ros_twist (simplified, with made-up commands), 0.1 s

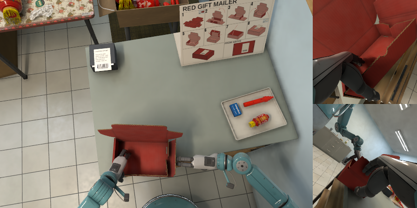R 365 -94 890, 18 58 -80, 23 77 60, 50, tips 16 14 124, 21 79 125, 5 79 125. L 401 154 818, -3 -9 -100, -91 40 -1, 96, tips 15 8 123, 22 -106 124, 4 -106 125. Base. Camera 302 35 1952, 30 -6 -95, -18 -98 0

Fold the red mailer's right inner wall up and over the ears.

right_twist: {linear: {x: 0.057, y: 0.141, z: 0.017}, angular: {x: -0.48, y: 0.12, z: 0.11}}
right_gripper: {position: 0.050}
right_thumb: {thumb_x: 0.000, thumb_y: 0.000, thumb_z: 0.000}
right_index: {index_x: 0.000, index_y: 0.000, index_z: 0.000}
right_middle: {middle_x: -0.010, middle_y: -0.001, middle_z: -0.001}
left_twist: {linear: {x: 0.000, y: 0.000, z: 0.000}, angular: {x: 0.00, y: 0.00, z: 0.00}}
left_gripper: {position: 0.084}
left_thumb: {thumb_x: 0.000, thumb_y: 0.000, thumb_z: 0.000}
left_index: {index_x: 0.000, index_y: 0.000, index_z: 0.000}
left_middle: {middle_x: 0.000, middle_y: 0.000, middle_z: 0.000}
cmd_vel: {linear: {x: 0.000, y: 0.000}, angular: {z: 0.00}}
